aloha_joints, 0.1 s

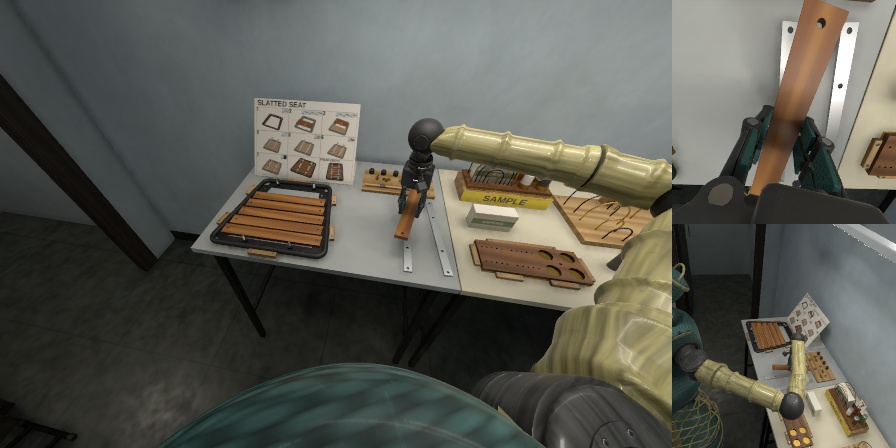R joints 106 75 74 117 94 91 -97, 612 -433 84, -4 -3 -100, -66 -75 5, 38. Torso joints 564. Base. Head -18 45. Camera 128 -26 595, 67 -22 -71, -31 -95 0
[1.858, 1.306, 1.289, 2.037, 1.636, 1.584, -1.698, 0.34, 0.564, 0.000, 0.000, 0.000, -0.316, 0.785]

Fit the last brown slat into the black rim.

[1.860, 1.169, 1.269, 1.966, 1.671, 1.562, -1.432, 0.00, 0.562, 0.000, 0.000, -0.001, -0.314, 0.785]
